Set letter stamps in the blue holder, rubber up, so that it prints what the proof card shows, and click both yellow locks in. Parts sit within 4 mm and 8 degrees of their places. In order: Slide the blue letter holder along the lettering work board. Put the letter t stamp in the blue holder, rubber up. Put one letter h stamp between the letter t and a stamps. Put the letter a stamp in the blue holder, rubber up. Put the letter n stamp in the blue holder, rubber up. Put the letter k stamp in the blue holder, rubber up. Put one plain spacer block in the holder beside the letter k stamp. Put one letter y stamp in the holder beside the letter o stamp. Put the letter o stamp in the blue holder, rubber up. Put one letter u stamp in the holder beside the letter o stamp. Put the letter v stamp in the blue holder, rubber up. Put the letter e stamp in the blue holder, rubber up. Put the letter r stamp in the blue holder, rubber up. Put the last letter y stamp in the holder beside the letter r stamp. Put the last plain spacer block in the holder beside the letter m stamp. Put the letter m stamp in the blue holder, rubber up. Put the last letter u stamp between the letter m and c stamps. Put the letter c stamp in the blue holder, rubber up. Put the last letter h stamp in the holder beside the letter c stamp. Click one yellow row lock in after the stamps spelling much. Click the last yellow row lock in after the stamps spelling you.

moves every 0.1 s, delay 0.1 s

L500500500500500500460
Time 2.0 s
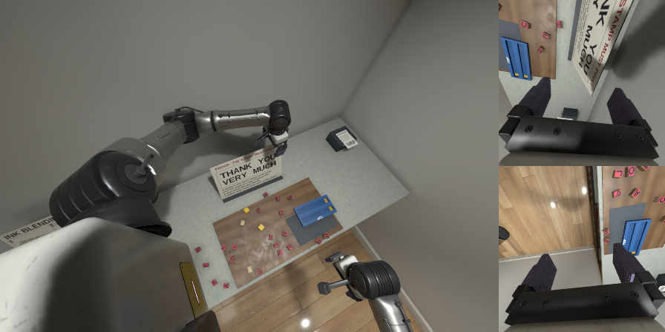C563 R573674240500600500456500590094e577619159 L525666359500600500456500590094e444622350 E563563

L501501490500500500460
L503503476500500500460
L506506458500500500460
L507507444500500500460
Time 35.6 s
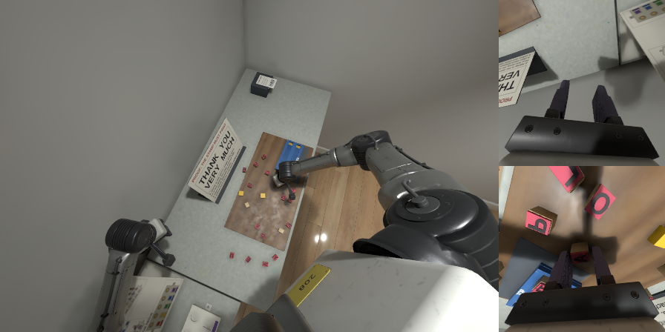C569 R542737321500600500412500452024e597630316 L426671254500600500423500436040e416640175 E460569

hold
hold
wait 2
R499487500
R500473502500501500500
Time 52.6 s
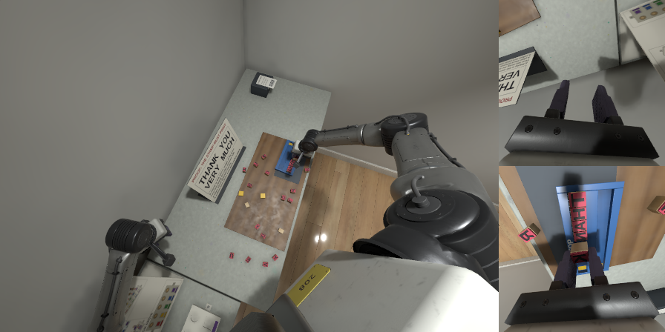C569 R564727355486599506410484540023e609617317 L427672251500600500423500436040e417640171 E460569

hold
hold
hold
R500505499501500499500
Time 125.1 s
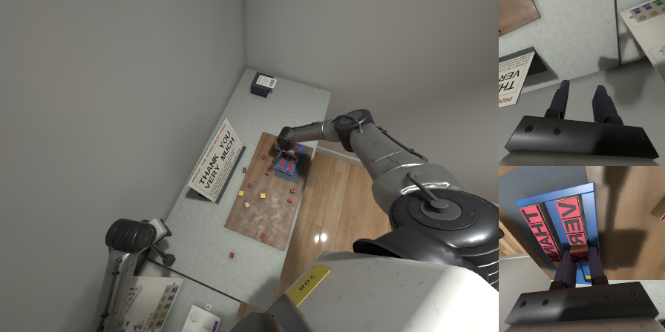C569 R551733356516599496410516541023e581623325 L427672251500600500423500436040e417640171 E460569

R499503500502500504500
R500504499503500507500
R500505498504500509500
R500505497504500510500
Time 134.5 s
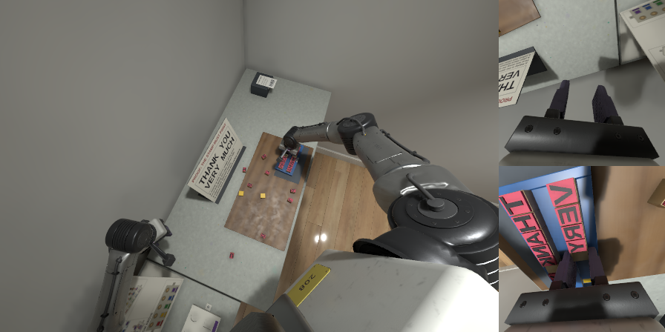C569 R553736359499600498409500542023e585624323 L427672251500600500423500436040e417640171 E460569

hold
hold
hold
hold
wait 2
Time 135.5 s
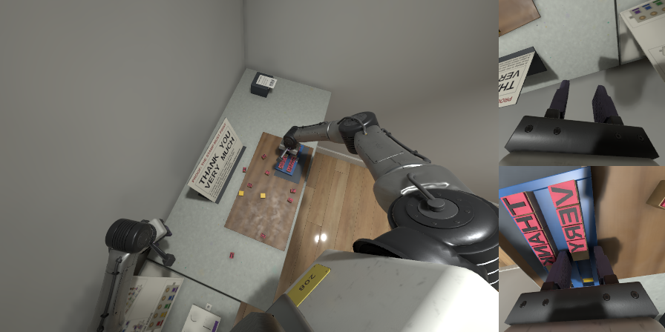C569 R552732359500600498409500541040e588619326 L427672251500600500423500436040e417641171 E460569

R475470500500477500500
R459481499500463501500
R451493498501454501500
R447502497501451500500e459507504
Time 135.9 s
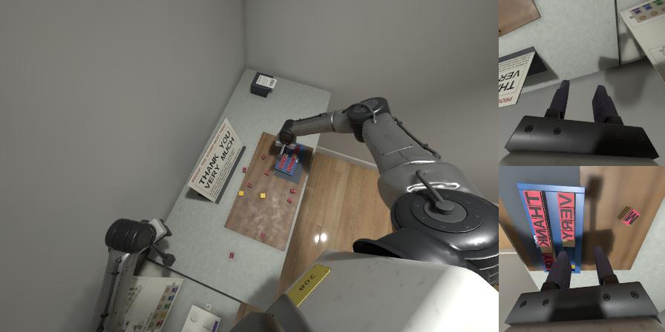C569 R537721362499600499400499493040e583614332 L426671254500600500423500436040e416640175 E460569

R450506498501453500500e456509501
R461510500500463500500e461512496
R475514499500476500500
R488511499500488500500
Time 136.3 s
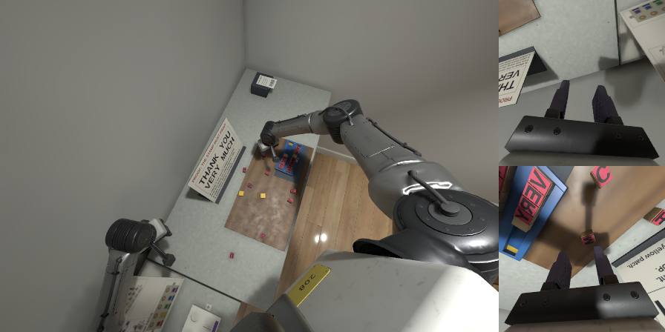C569 R521726358500600499418500443040e568620328 L427672251500600500423500436040e417640171 E460569

hold
hold
hold
R500511500
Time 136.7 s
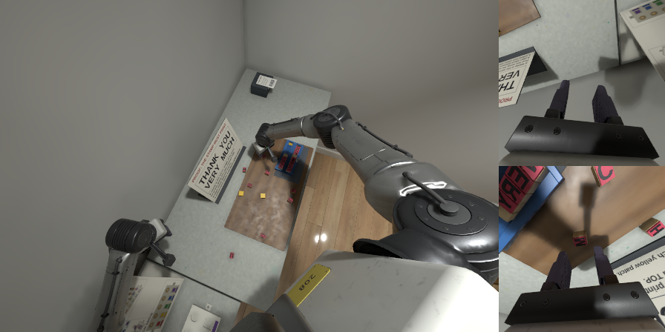C569 R520727358500600500420500440040e566621327 L427672251500600500423500436040e417640171 E460569

R501521500
R500526498
R500523500
R500514500
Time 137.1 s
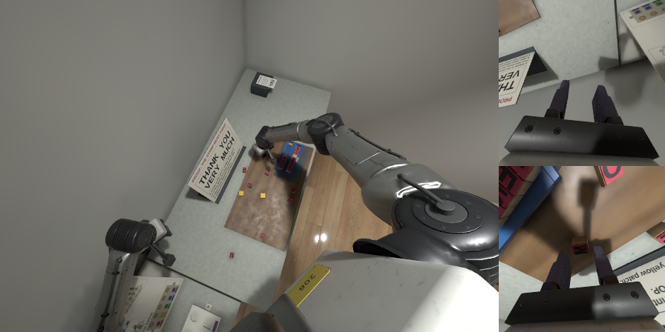C569 R520736358500600499420500440040e559629321 L427672251500600500423500436040e417640171 E460569

hold
hold
hold
R499500500500500500460
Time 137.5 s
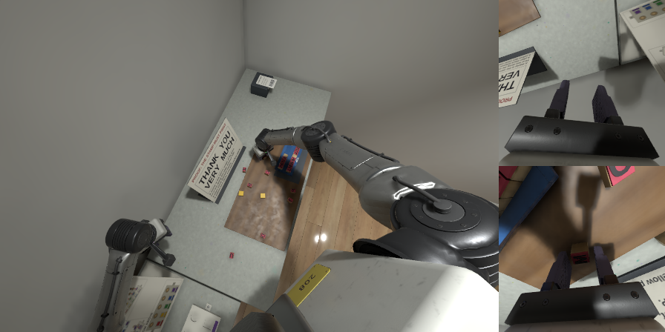C569 R520738358500600500420500440040e558630320 L427672251500600500423500436040e417640171 E460569

hold
hold
R500500500
hold
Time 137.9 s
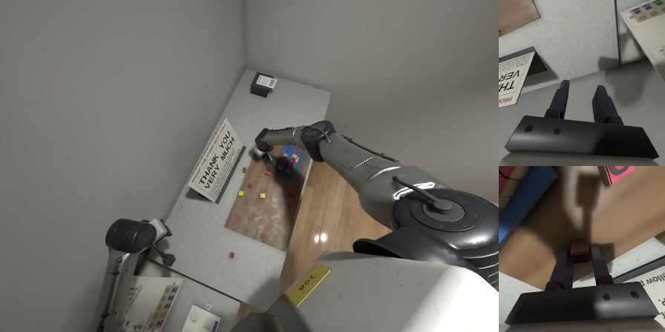C569 R520738358500600500420500440024e558630320 L427672251500600500423500436040e417640171 E460569

hold
hold
hold
R500486500
R502472501500501500500
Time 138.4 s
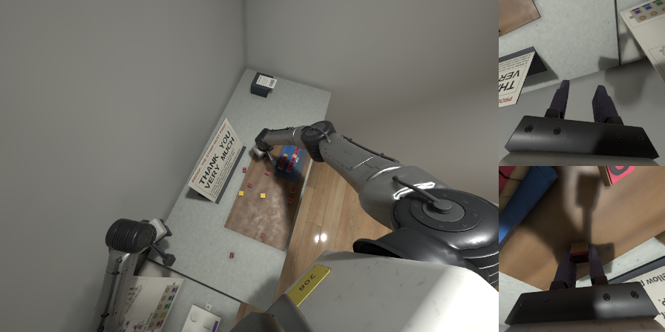C569 R519734357500600500420500440023e560628322 L427672251500600500423500436040e417641171 E460569

R513463505500510499500e533467525
R525464504499521497500
R542477506498536494500
R555492509499547492500
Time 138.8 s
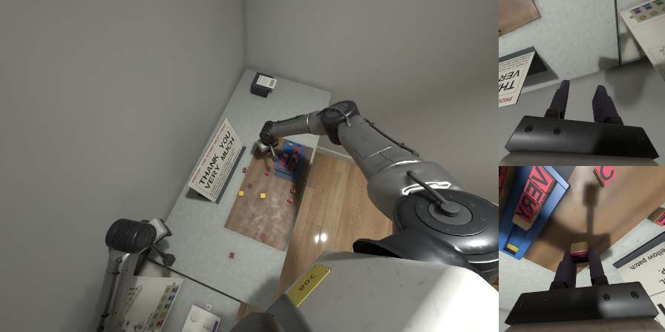C569 R529723360504600499406503466023e574617330 L427672251500600500423500436040e417641171 E460569

R559502509500551492500
R555505510502548492500e520499498
R542511507502537493500e507504497
R527515505501525495500
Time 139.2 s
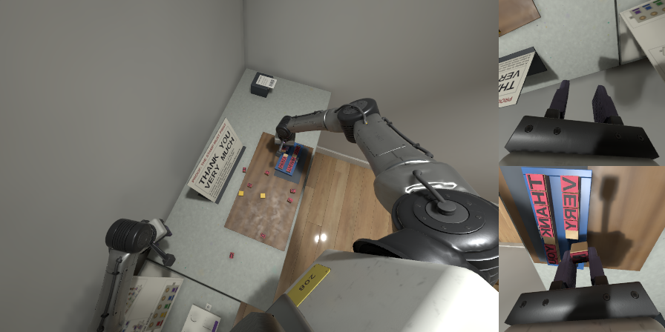C569 R552725364513599494406514531023e583616329 L427672251500600500423500436040e417641171 E460569

R513512501501512497500
R505505501501504499500
R501500501
hold
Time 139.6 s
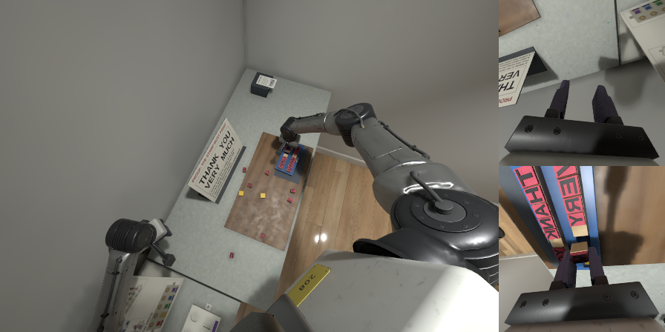C569 R555728364514599493410516542023e582619328 L427672251500600500423500436040e417640171 E460569

R499501500
R499505500501500499500
R499509499502499499500
R499511498
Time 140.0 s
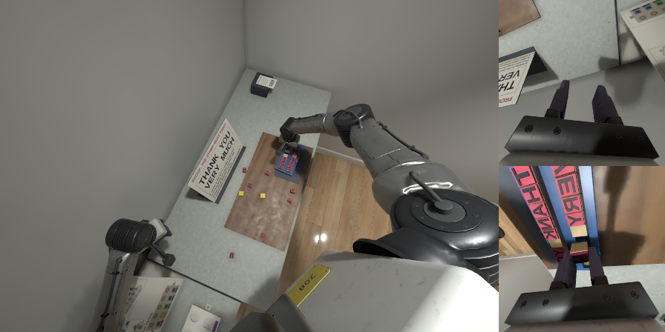C569 R555730364515599495410516541023e580620327 L427672251500600500423500436040e417640171 E460569

R500510499
R500508500
R499506500
R498504500
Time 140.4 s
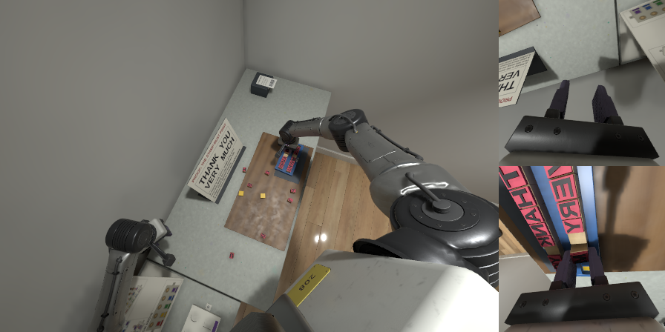C569 R555733364515599495410516541023e578623325 L427672251500600500423500436040e417640171 E460569

hold
R499503500502500503500
R500505499504500507500
R499505498505500510500
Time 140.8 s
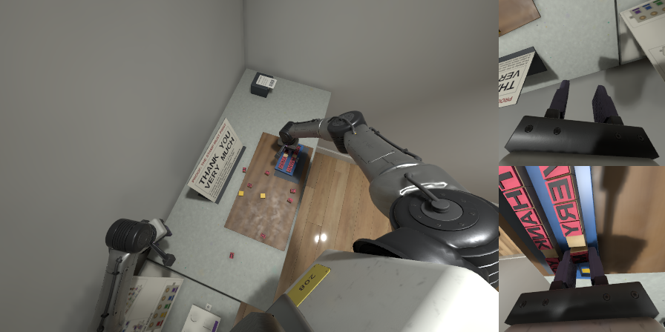C569 R555735363511599498410510541023e579624324 L427672251500600500423500436040e417640171 E460569

R499504498504500510500
R499503498503500506500
R500501500
hold
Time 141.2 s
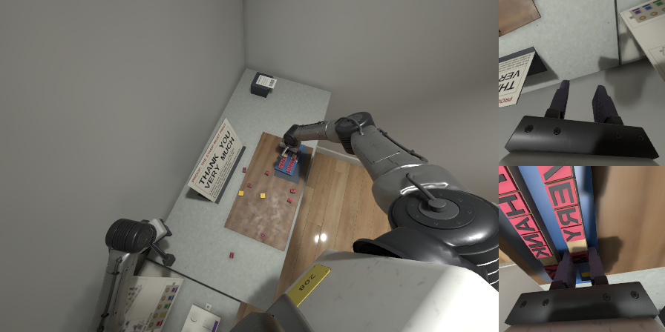C569 R554736363501600502409500542023e583624324 L427672251500600500423500436040e417640171 E460569

hold
R500501500500500500517
hold
hold
hold
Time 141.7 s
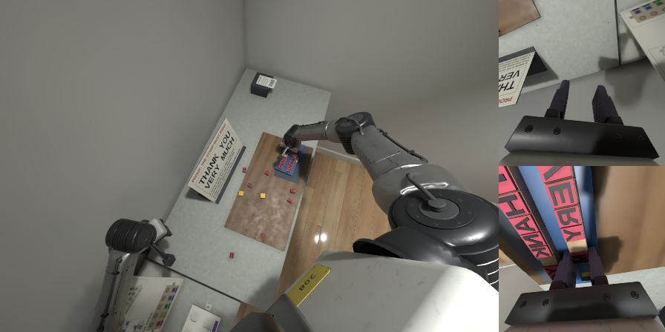C569 R554736363501600502409500542032e583624324 L427672251500600500423500436040e417640171 E460569

hold
hold
R500492500
R500478499
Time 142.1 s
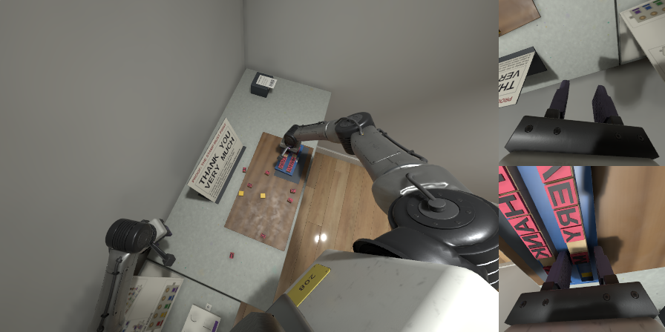C569 R554734362501600502409500542040e584623324 L427672251500600500423500436040e417640171 E460569

R496468492500492500500
R489468479499477500500
R480478463499462499500e512477510
R475490453499451499500e501487507
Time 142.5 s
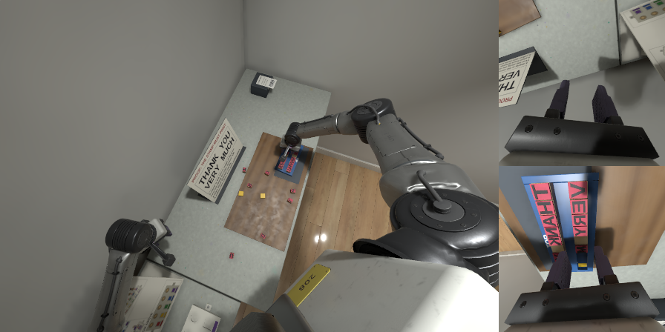C569 R548723352501600503400501503040e593612329 L427672251500600500423500436040e417641171 E460569

R473497449498445499500e493496504
R472500447498443499500e488501503
R471500448499443499500e483503503
R472501448499444499500e478504503
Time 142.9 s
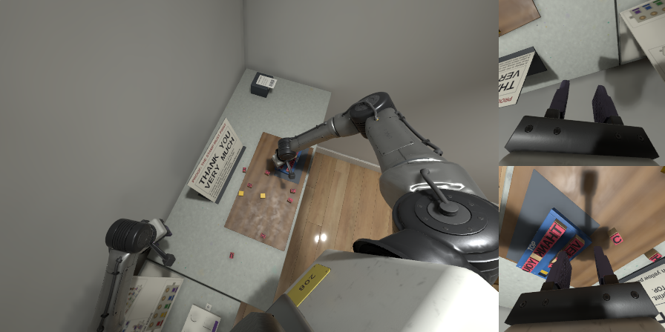C569 R538722332501600502423502436040e588612330 L427672251500600500423500436040e417641171 E460569

R472500448499444499500e473506503
R472500447498444499500e468506503
R472500448498444500500e462506502
R473500449499444500500
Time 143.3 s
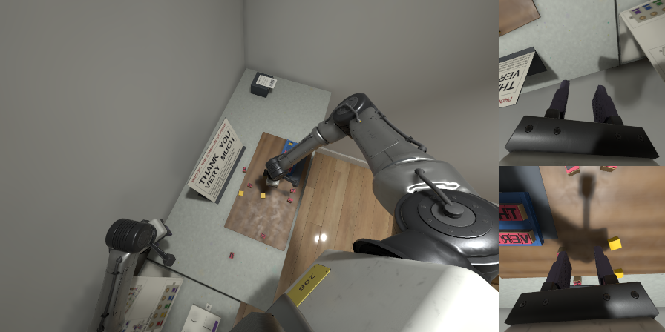C569 R527722310501600501496501400040e575614331 L427672251500600500423500436040e417640171 E460569

R473500448499444499500e461512495
R473500447499444499500e465517490
R472500447499444500500e465519487
R472500448499444500500e462518484
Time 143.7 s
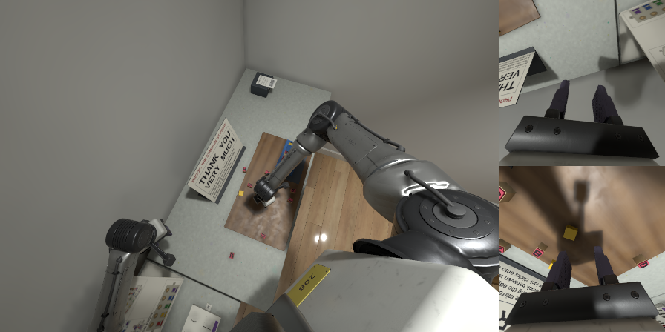C569 R515722288500600501571500429040e559620328 L427672251500600500423500436040e417641171 E460569

R472500448499443500500e460518481
R473500448500443500500e461517478
R473500448500444500500e463519474
R472500448499444499500e462517471
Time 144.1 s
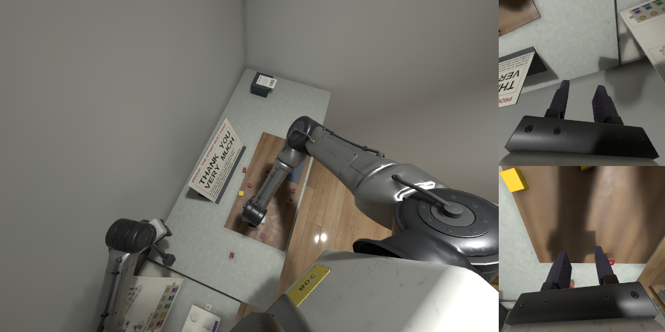C569 R502722263500600501599500514040e543627319 L427672251500600500423500436040e417640171 E460569

R472500448499443499500e459514469
R472500448499443500500e459512467
R473502448500444500500e463512463
R474504450500446500500e467512460
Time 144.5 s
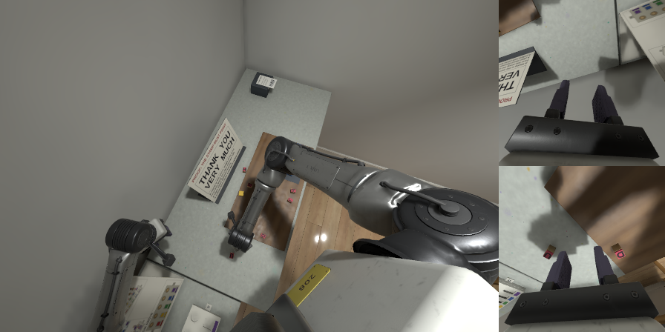C569 R491722247500600500565499576040e525632307 L426671254500600500423500436040e416640175 E460569

R478510458499455500500e476512462
R484518471499468500500e491516467
R492518485500481501500e501515477
R497510494e503508490
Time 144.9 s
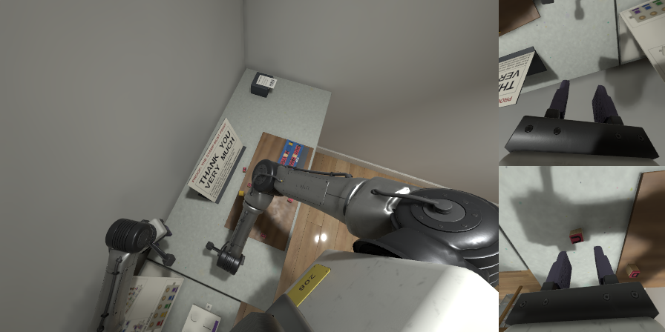C569 R485729230500600500520500598040e520639290 L427672251500600500423500436040e417640171 E460569

R499502499
hold
hold
R500511501
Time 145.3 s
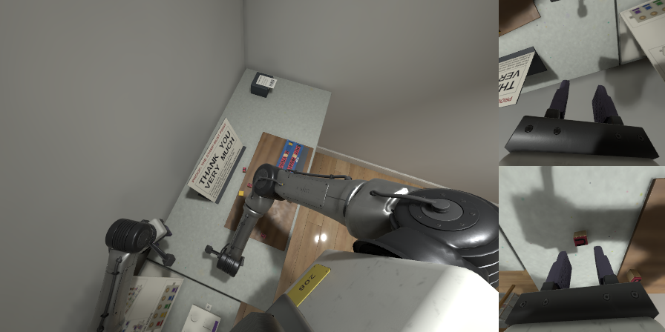C569 R485729230499600500518500598040e520640290 L427672251500600500423500436040e417640171 E460569

R500522501
R501526499499499500500
R501523499
R500513501500500500500
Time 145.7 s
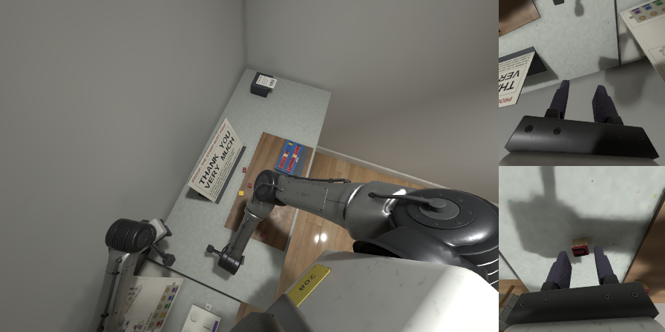C569 R485740230500600500518500598040e521643284 L427671251500600500423500436040e417640171 E460569

R500504500
hold
R500500500
R500500500500500500460
hold
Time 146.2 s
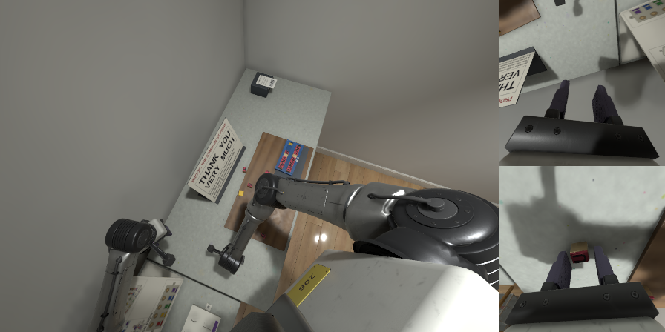C569 R485740230500600500518500598040e522644284 L427672251500600500423500436040e417640171 E460569

hold
hold
hold
hold
hold
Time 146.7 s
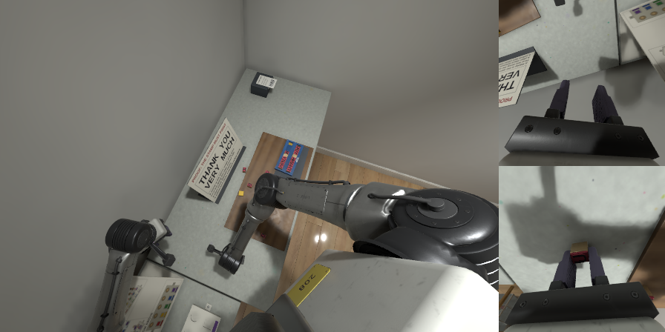C569 R485740230500600500518500598023e522644284 L427672251500600500423500436040e417640171 E460569

hold
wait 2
R500485500
R501469502500501500500
R504459511500509499500
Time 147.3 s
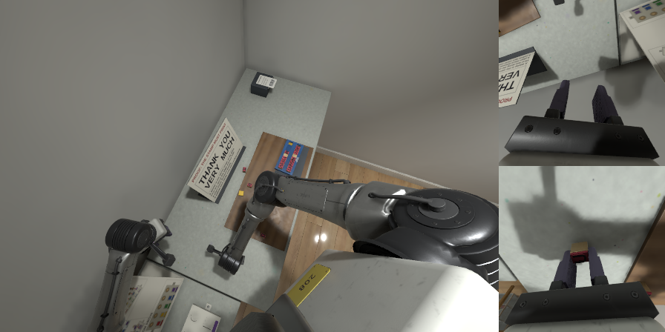C569 R484731234499600500520500598023e521641291 L426671254500600500423500436040e416640175 E460569

R511460520500521499500
R520473535500537498500
R527489549500550498500
R530499556500557498500
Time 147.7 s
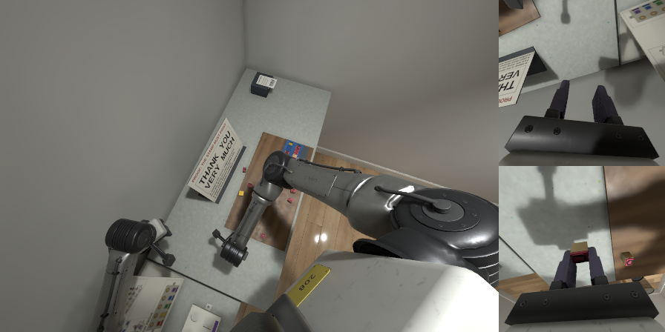C569 R492722244501600499562500578023e535639303 L427672251500600500423500436040e417640171 E460569

R530501557501558498500
R530501556501558497500
R530501556501558497500
R530501555502557497500
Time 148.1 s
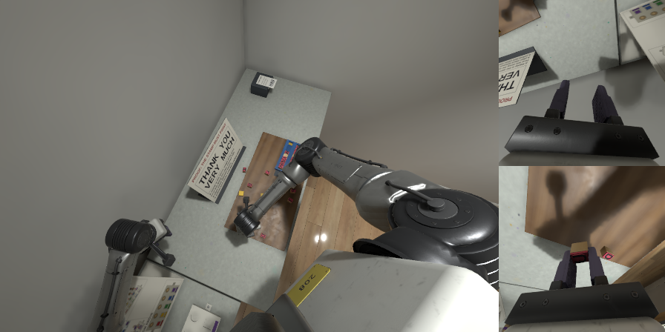C569 R506722271504600497600496494023e561638312 L427671251500600500423500436040e417640171 E460569

R529501555503557497500
R529501555503557497500e544490507
R530501556503557497500e540488505
R529500555503557496500e536489503
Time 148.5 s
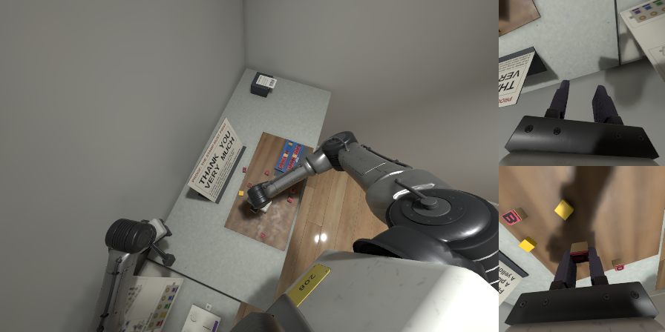C569 R518722297506600497562494422023e580634318 L426671254500600500423500436040e416640175 E460569

R529500555503558496500e532490501
R529500555504557496500e527490501
R529500555505557496500
R528500555505557496500
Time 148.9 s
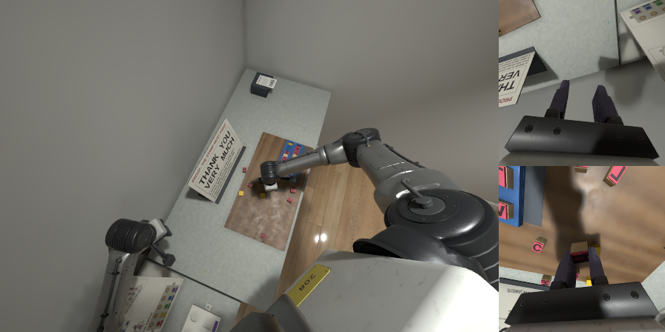C569 R529722315509600496493496400023e592630315 L427672251500600500423500436040e417640171 E460569

R529500555505557496500
R529500555505556496500
R529500555506556495500
R529500555506557495500
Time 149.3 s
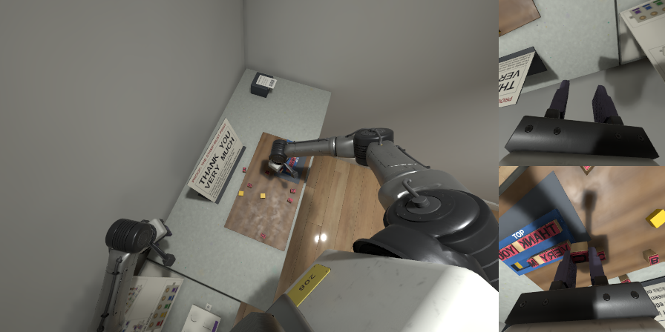C569 R541722338511599494421505438023e597629315 L427672251500600500423500436040e417640171 E460569

R529500555507557495500e495499504
R528502553507556495500e489500505
R525504551507552495500
R520511540505541496500
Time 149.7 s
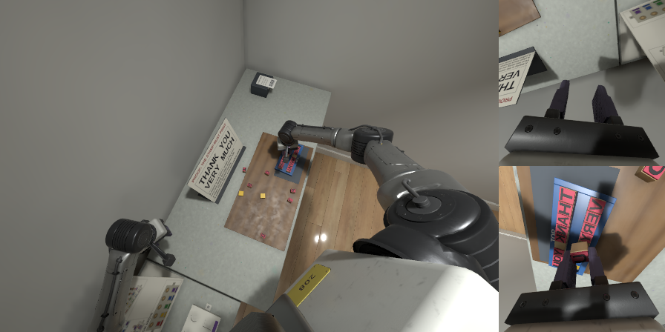C569 R553723361513599493402514516023e592629316 L427672251500600500423500436040e417640171 E460569

R514516527504528497500
R506512513503514498500
hold
hold
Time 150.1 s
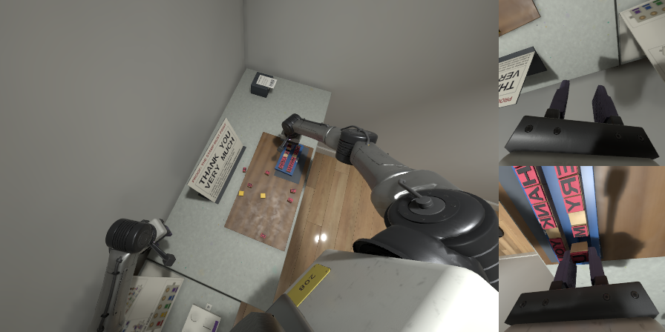C569 R557728368514599494410516541023e585632317 L427672251500600500423500436040e417640171 E460569

R500500500
R500501499
R500505499
R499510499502499499500
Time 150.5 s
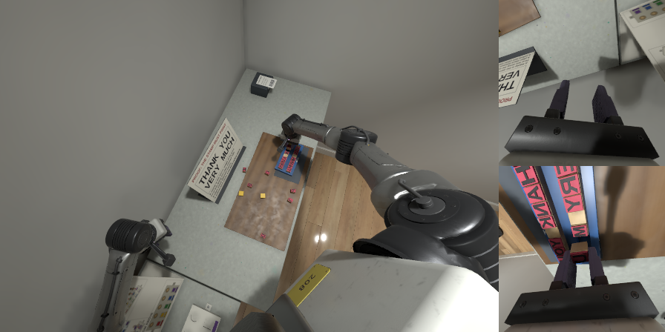C569 R557728368514599494410516541023e584632316 L427672251500600500423500436040e417640171 E460569

R498511499
R499510499
R499508500
R500506500
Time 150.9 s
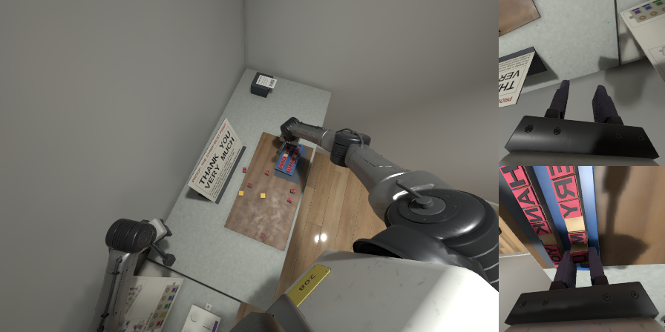C569 R557733368515599496410516541023e580634315 L427672251500600500423500436040e417640171 E460569

R499503500
R499502500
R499503500501500503500
R499505499503500507500
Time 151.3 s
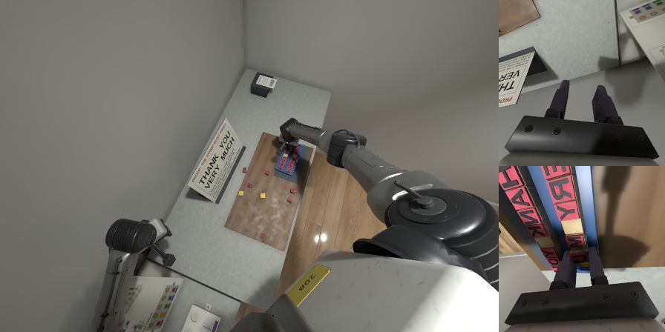C569 R556734368512599497410513541023e579635315 L427672251500600500423500436040e417640171 E460569

R500505498505500510500
R500505498505500510500
R500503498503500507500
hold
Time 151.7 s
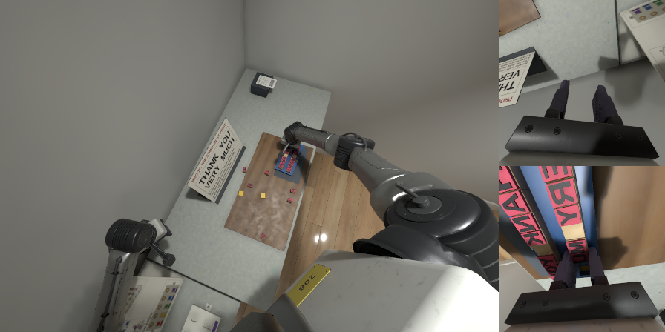C569 R556736367501600502409500541023e585635312 L427672251500600500423500436040e417640171 E460569

hold
R500501500500500499517
hold
hold
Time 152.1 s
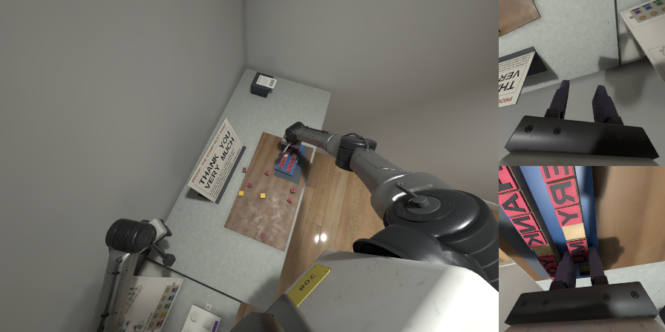C569 R556736367501600502409500541026e585635312 L427672251500600500423500436040e417640171 E460569

hold
hold
hold
R500497500
R499485499
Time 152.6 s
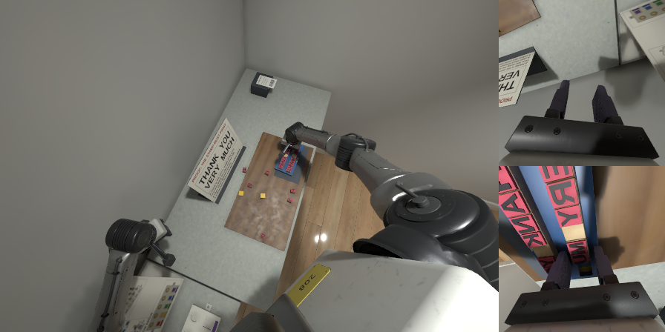C569 R556736367501600502409500541040e586635312 L427672251500600500423500436040e417640171 E460569

R499472498500497500500
R495468492499482500500
R487472485499465500500e525481507
R481485478499452500500e514486507
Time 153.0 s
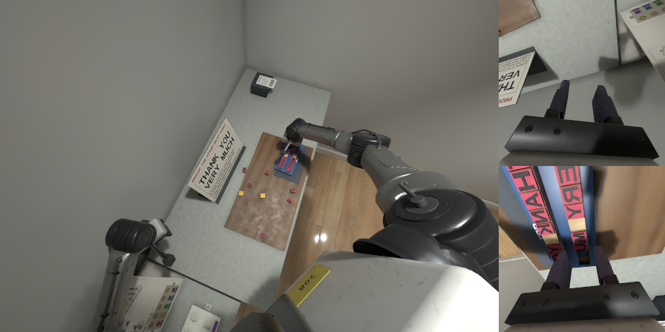C569 R555725365501600502403500525040e597629314 L427672251500600500423500436040e417640171 E460569

R480494476499446499500
R479500474498443499500
R478500475498442500500
R478500476499442500500
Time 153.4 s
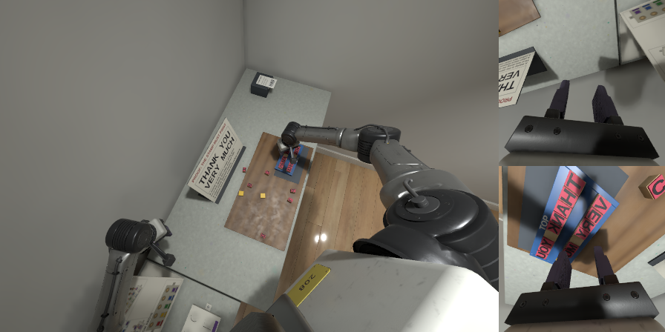C569 R546722354501600501414501449040e598626316 L427672251500600500423500436040e417640171 E460569

R479500476499442500500
R479500475499442500500
R479500475499443500500e490496508
R479500475499443500500
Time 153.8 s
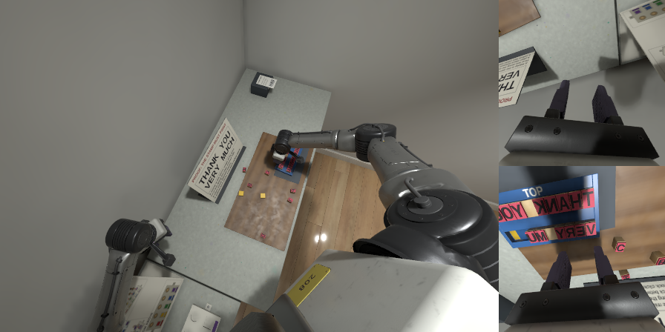C569 R536722342500600501492501400040e595625318 L427672251500600500423500436040e417640171 E460569

R479500476499443500500
R479502475499443500500
R480504477500446500500
R483510482500456500500
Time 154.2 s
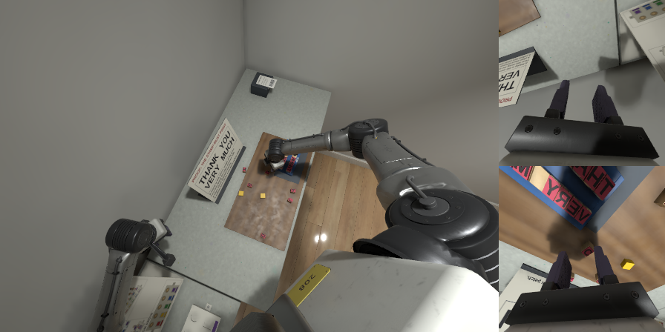C569 R528723333500600500561500421040e590625321 L427672251500600500423500436040e417640171 E460569

R489515487499469500500
R494511493499484500500
R498504498500495500500
hold
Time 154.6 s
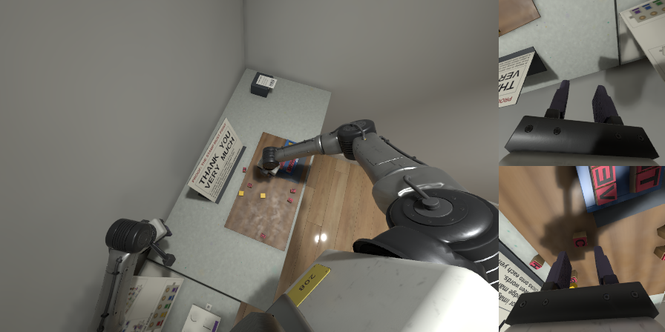C569 R524727329500600500586500449040e585628320 L427672251500600500423500436040e417640171 E460569

R501500500
R501502499
R500510499500501500500
R499520499500503501500
